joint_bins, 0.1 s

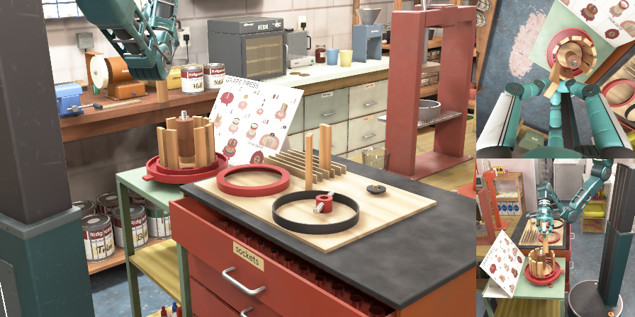R joints -25 43 105 36 -112 151, 489 264 280, 3 6 -100, -20 -98 -6, 9, tips 0 -19 153, 8 5 149, -8 5 150. Torso joints 834. Base. Camera -541 -871 481, 73 61 -32, 63 -77 -4

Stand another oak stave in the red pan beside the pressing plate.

128 124 118 134 134 111 0 128 128 128 128 128 128 128 128 128 128 128 128 128
